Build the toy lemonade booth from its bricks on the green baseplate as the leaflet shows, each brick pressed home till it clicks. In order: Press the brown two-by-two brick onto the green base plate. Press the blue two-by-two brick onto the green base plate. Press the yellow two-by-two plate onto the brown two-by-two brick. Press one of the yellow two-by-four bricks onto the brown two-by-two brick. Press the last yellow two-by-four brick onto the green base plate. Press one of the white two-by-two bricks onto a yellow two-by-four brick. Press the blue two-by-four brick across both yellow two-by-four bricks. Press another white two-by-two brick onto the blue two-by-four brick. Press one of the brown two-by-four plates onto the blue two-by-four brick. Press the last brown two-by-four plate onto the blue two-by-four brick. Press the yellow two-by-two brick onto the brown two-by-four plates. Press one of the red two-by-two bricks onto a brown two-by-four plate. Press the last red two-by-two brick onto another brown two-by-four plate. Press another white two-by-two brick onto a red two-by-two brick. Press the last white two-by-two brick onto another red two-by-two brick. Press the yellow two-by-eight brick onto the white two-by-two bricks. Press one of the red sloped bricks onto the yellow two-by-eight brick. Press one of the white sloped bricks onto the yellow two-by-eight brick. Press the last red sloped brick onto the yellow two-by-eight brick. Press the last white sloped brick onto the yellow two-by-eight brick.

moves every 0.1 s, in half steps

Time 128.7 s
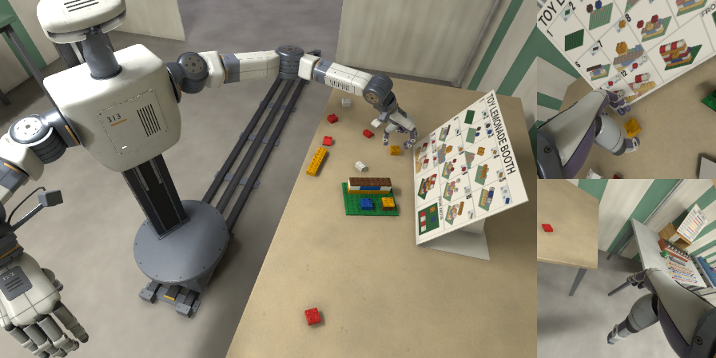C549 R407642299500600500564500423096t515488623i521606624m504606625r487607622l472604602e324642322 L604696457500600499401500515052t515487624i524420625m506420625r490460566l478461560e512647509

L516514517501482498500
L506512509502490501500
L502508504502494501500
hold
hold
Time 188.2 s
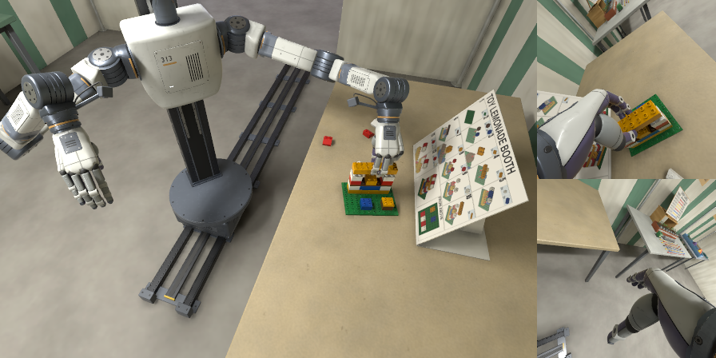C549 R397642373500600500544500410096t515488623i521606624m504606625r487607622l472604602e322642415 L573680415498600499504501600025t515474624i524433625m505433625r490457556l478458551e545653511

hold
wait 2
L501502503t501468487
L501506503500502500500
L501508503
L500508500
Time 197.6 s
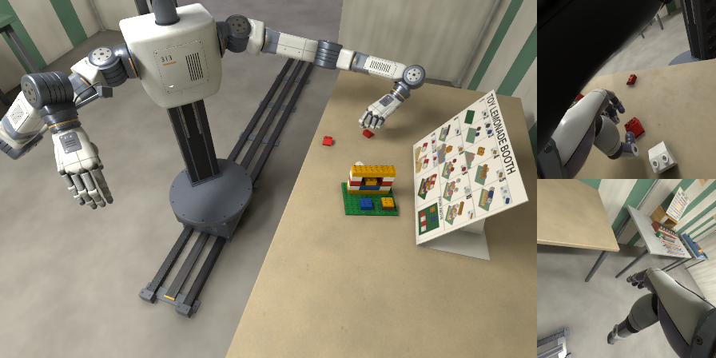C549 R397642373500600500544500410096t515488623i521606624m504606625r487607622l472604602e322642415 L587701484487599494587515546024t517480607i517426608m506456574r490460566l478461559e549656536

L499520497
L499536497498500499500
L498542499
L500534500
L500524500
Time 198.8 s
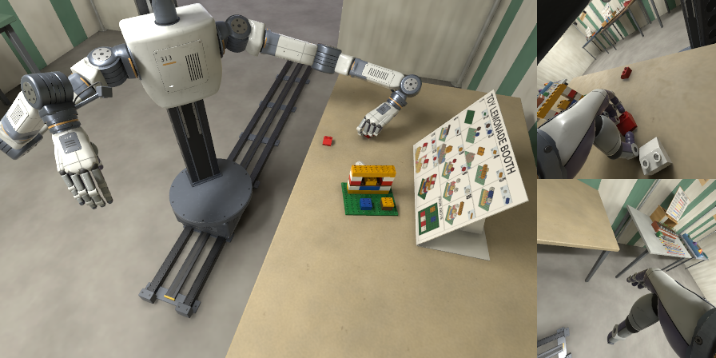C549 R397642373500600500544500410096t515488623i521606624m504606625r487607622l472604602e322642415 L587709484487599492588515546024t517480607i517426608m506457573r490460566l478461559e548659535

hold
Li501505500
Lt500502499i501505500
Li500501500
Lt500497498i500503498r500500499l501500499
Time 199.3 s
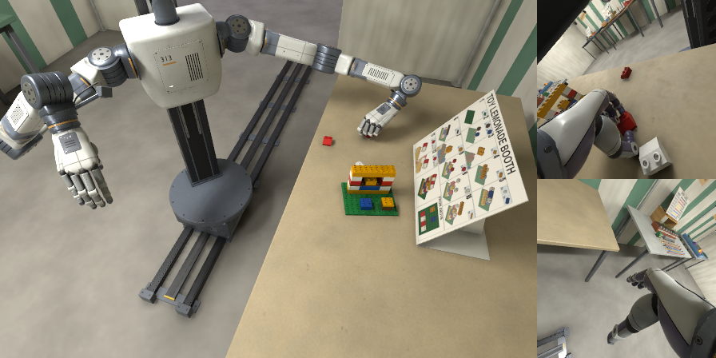C549 R397642373500600500544500410096t515488623i521606624m504606625r487607622l472604602e322642415 L587710484487599493587515546019t516478606i517432608m506456573r490460566l478461559e548659535

Lt501492498i501507496m500500497r500500497l501500497
Lt501490497i502510495
Li502509496m500500497r500500497l501500497
Lt501489497i502510497m500500497r500500497
Lm500500497r500500497l500500498
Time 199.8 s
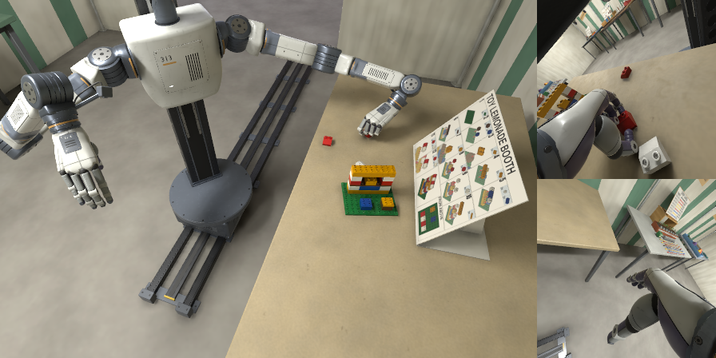C549 R397642373500600500544500410096t515488623i521606624m504606625r487607622l472604602e322642415 L587709484487599493587515546017t517476606i518433606m506456568r490460561l479461555e548659535

Lm500500497r500500497l500500498
Lm500500497r500500497l500499498
hold
L500502500m500500497r499499498l500499498
L500496500
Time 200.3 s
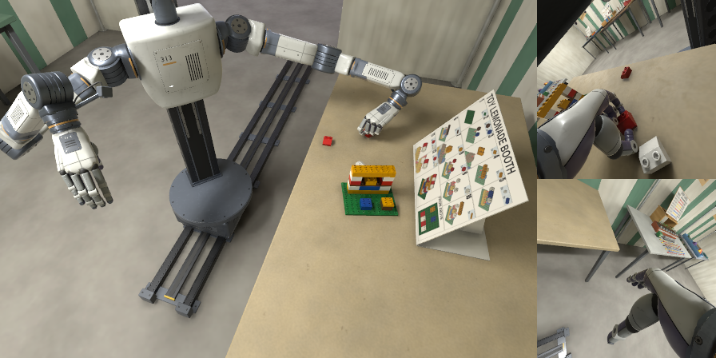C549 R397642373500600500544500410096t515488623i521606624m504606625r487607622l472604602e322642415 L587709484487599493587515546016t517476607i518433607m506456564r490459557l479460552e548659535

L499484497
L500468493500498500500m500499499r500499499l500499499
L497456477500490500500
L496450453501480498500
L497450425501470498500t501489494i501509497r500498499e504486493
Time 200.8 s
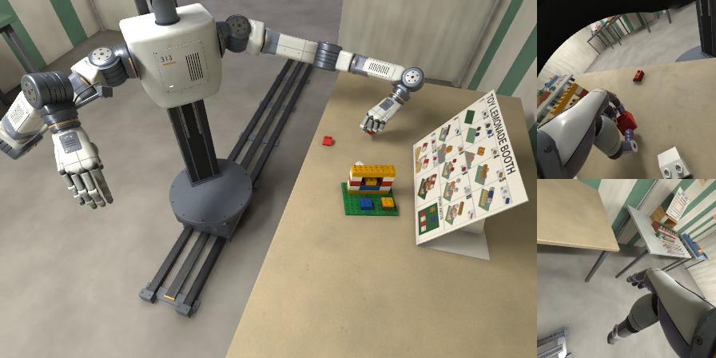C549 R397642373500600500544500410096t515488623i521606624m504606625r487607622l472604602e322642415 L586700477489599492583514554016t517476608i518434607m506455562r490458556l478458551e548657536

L498454407501464498500
L496456399501462498500
L495458394501460498500
L495458394502460497500
L496458392502458497500
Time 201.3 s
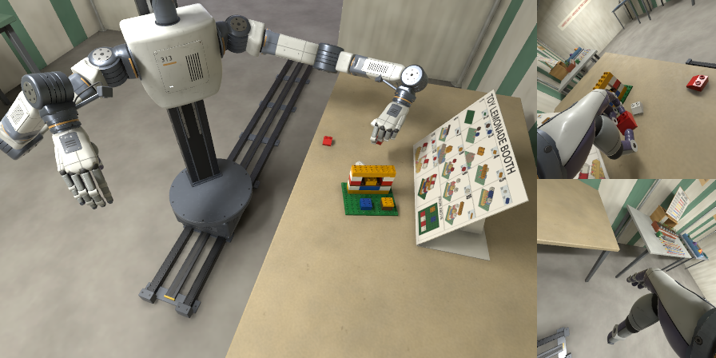C549 R397642373500600500544500410096t515488623i521606624m504606625r487607622l472604602e322642415 L586689452493599491561511579016t517475607i518433607m506455562r490457556l478458551e548655528

L497458393504460498500
L496460392503460499500
L496460392502460497500
L495462394502460497500
L497466402502464497500
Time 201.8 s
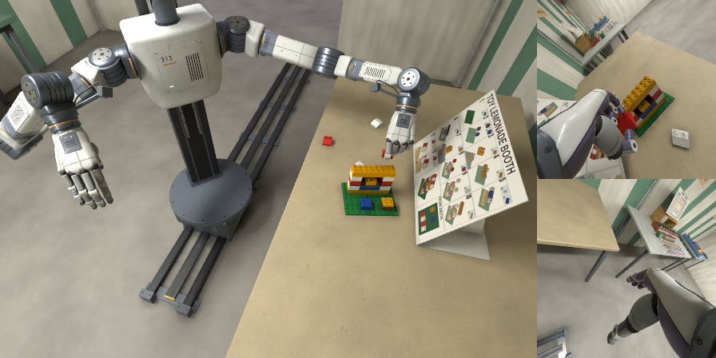C549 R397642373500600500544500410096t515488623i521606624m504606625r487607622l472604602e322642415 L584679425497600493531508595016t517475607i518433607m506455562r490457556l478458551e546651513

L497478414501468498500
L498492438501478498500
L501508468501488498500
L502514489
hold
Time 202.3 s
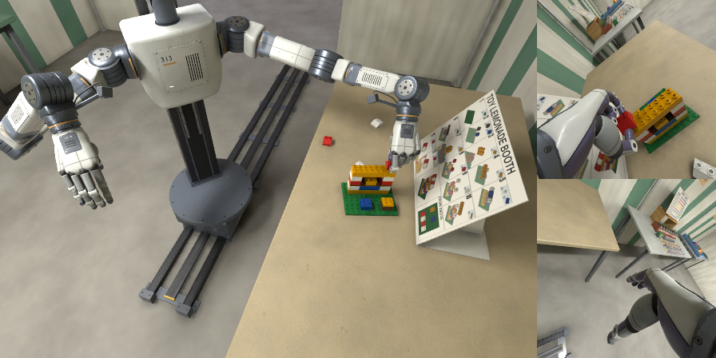C549 R397642373500600500544500410096t515488623i521606624m504606625r487607622l472604602e322642415 L584679414498600493517507598016t517475607i518433607m506455562r490457556l478458551e543648503

hold
hold
L501504503504494498500i501509498e505498510
L501508503507488497500
L501510503507490497500
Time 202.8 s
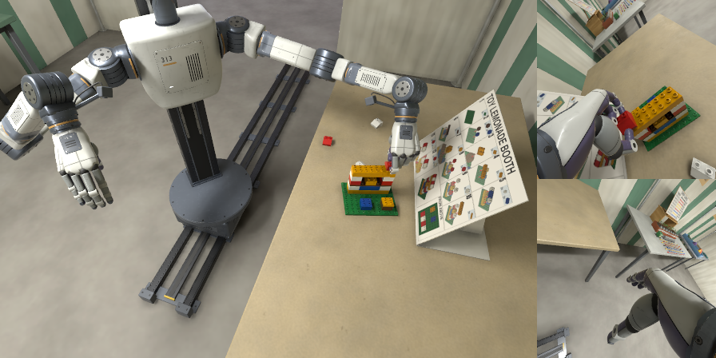C549 R397642373500600500544500410096t515488623i521606624m504606625r487607622l472604602e322642415 L584680415500600496513504599016t517475607i518433608m506455562r490457556l478458551e543648504

L499508502
L500508500
L500508500
L500512500
L500516500
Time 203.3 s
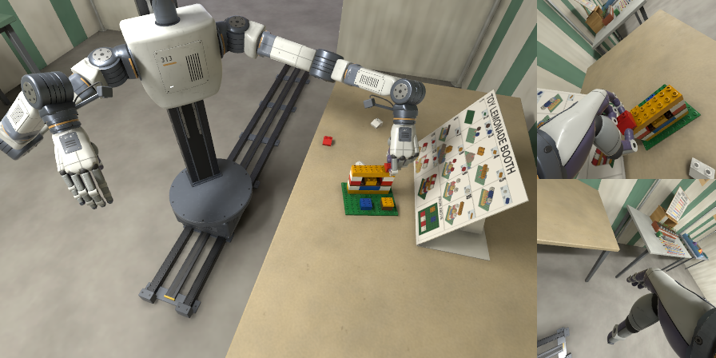C549 R397642373500600500544500410096t515488623i521606624m504606625r487607622l472604602e322642415 L584682415501600496512503599016t517475607i518433608m506455562r490457556l478458551e543649505

L500520500
L500526500
L502524501
hold
hold
L500510500t501495498i501505499
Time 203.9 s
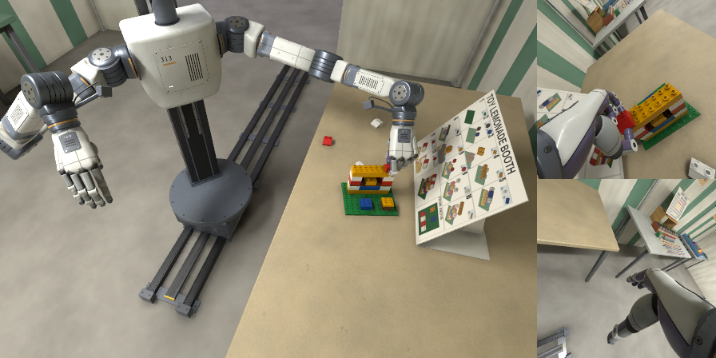C549 R397642373500600500544500410096t515488623i521606624m504606625r487607622l472604602e322642415 L584683415501600496512504599016t517474606i518432608m506455562r490457556l478458551e543650505

L500504500500500500500t500501500i500501500
L500500500t500502500i500498500
L500494500t499505500i499496500
L500484500t499505500i499495500
L499472502t500503500m500500501r500501501l500500501
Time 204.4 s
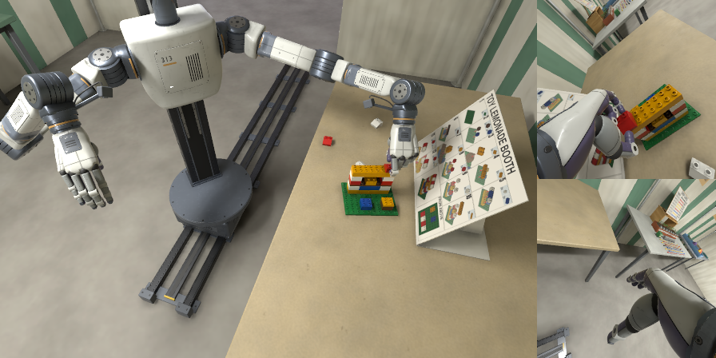C549 R397642373500600500544500410096t515488623i521606624m504606625r487607622l472604602e322642415 L584681415501600496512504599024t516480606i517427608m506455562r490457556l478458551e544649506

L496460507499506502500m500501505r500502504l500500503
L492454516499512502500m500502507l500501503
L487468532497522501500t500500501m500502508r500501506l501502505
L481486547497532501500m500500506r500501505l500501503
L478508555496536502500m500499504r500501504l500500503
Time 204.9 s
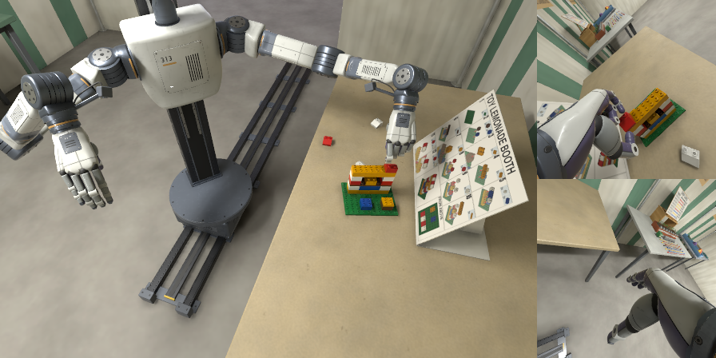C549 R397642373500600500544500410096t515488623i521606624m504606625r487607622l472604602e322642415 L581674422500600494528506596024t516480607i517426608m506457572r490460563l478460556e545648509

L478518555496538502500r500500502l500500502
L479526553496538502500m500500501r500500502
L478528552495538504500m500500501
L477532549497536505500l501500501e505514531
L481538547497536505500
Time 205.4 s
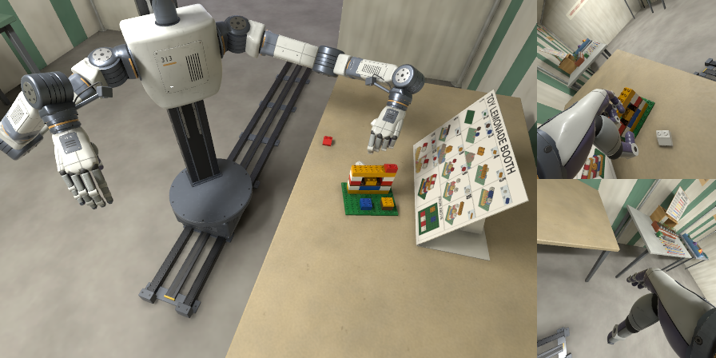C549 R397642373500600500544500410096t515488623i521606624m504606625r487607622l472604602e322642415 L576681435495599491557510582024t516480607i517426608m506456574r490460566l479460559e547653519

L484544542498536503500
L486550534498538503500l500501501
L490554524498538503500
L492556516499536506500
L496554510500530504500
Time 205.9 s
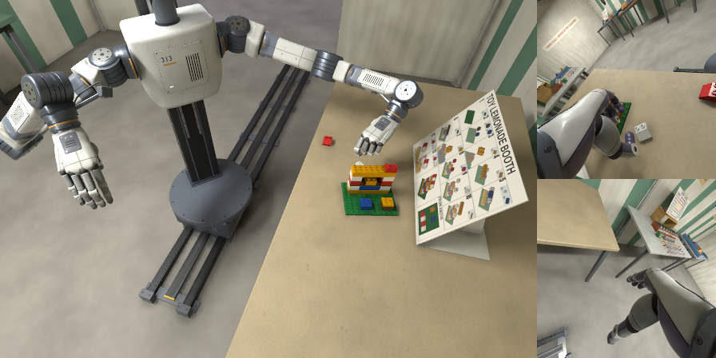C549 R397642373500600500544500410096t515488623i521606624m504606625r487607622l472604602e322642415 L573694442488599491579514560024t516480607i517426608m506456574r490460566l479461560e546656517

L500548504501524503500
L500538500500514500500
L500530500
L500518500
hold
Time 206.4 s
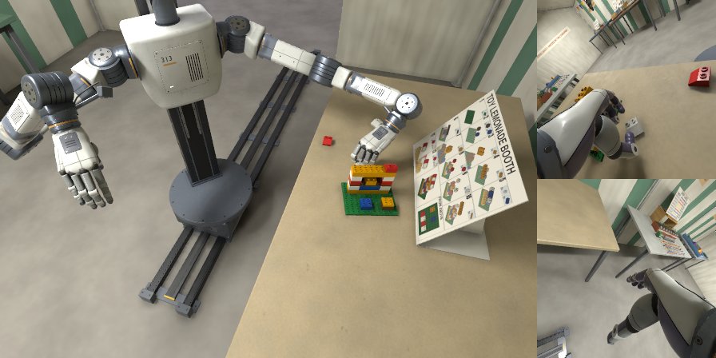C549 R397642373500600500544500410096t515488623i521606624m504606625r487607622l472604602e322642415 L573701442487599492584515553024t516480607i517426608m506456574r490460566l479461560e544657511

hold
hold
L500516500
L500532500
L498538499
L500532500
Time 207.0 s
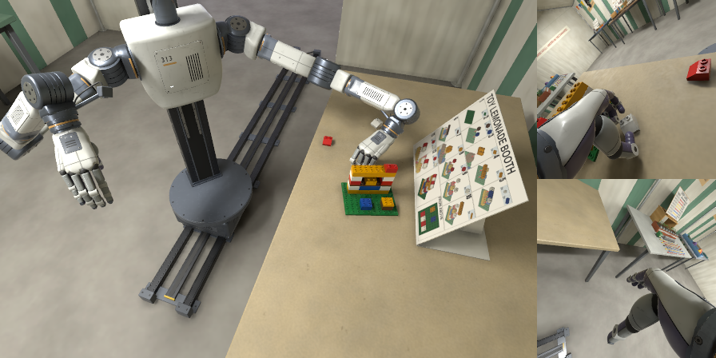C549 R397642373500600500544500410096t515488623i521606624m504606625r487607622l472604602e322642415 L572707442487599492584515553024t516480607i517426608m506456574r490460566l479461560e543659510

L500524500
L500516500
L500508500
hold
hold
Lt501494500i501505500
